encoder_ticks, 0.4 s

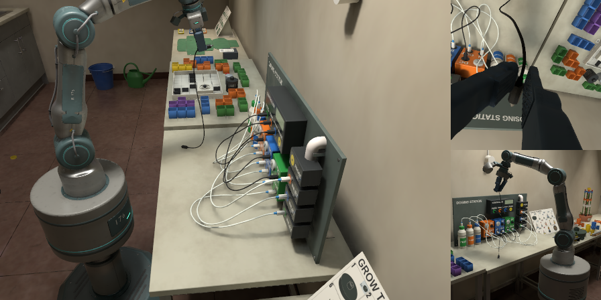R joints -45 8 71 8 86 18, 374 392 485, 9 29 -95, -47 86 21, 11. Torso joints 85. Base. Camera 821 -759 849, -24 79 -56, 96 30 1
1536,2134,2852,2139,3026,2255,11,85,0,0,2048

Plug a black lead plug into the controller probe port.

1681,2131,2966,2241,2955,2103,0,85,0,0,2048
